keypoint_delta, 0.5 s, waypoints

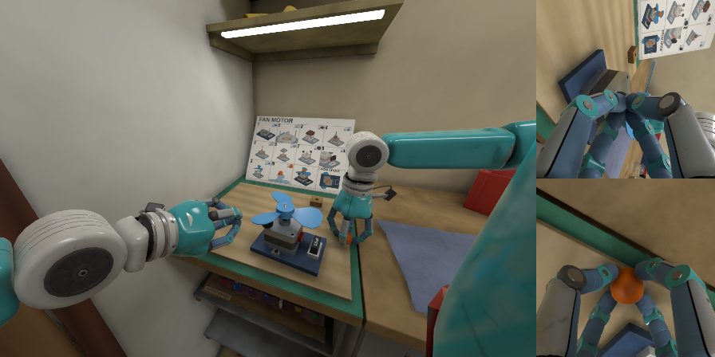R 192 308 345, 1 100 1, -59 2 -81, 26, tips 0 -18 124, 20 0 124, 0 21 124, -19 0 124. L -66 213 286, 56 36 74, -41 -65 63, 3, tips 0 8 122, 7 0 122, 0 -8 123, -7 0 122. Base. Head -44 24. Camera 1232, 0 41 91, 100 0 0

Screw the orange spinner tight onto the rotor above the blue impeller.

R498488500489500486511499512t500513493i482500490m500483491r517500491 L500500500502503497498497503t500498499i497500498m500504498r503500498 B500500500 E500500
